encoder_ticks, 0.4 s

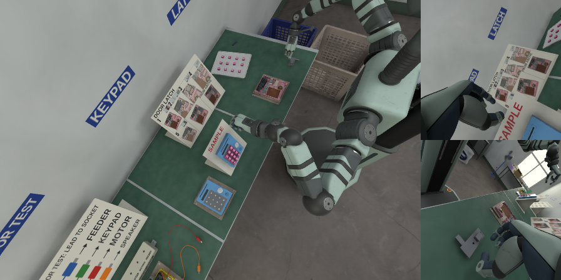R joints 126 33 -4 88 -24 -52 -107, 466 -293 43, 0 0 -100, -12 99 0, 16, tips 14 20 90, 14 59 92, 6 37 62, -8 34 55. L joints 126 86 86 128 63 22 -68, 492 352 284, 49 15 -86, -86 20 -46, 11, tips 13 -23 104, 12 -56 105, 5 -36 62, -8 -34 55. Torso joints 659. Base. Camera 268 663 1093, 33 -24 -91, -86 -48 -19
3478,2425,2006,3047,1772,1461,829,16,14,20,90,14,59,92,6,37,62,-8,34,55,3484,3030,3029,3510,2770,2295,1278,11,13,-23,104,12,-56,105,5,-36,62,-8,-34,55,659,0,0,2048

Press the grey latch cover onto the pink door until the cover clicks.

3477,2417,2000,3089,1775,1508,825,16,14,19,91,14,59,92,6,37,62,-8,34,55,3484,3030,3029,3510,2770,2295,1278,11,13,-23,104,12,-56,105,5,-36,62,-8,-34,55,659,0,0,2048
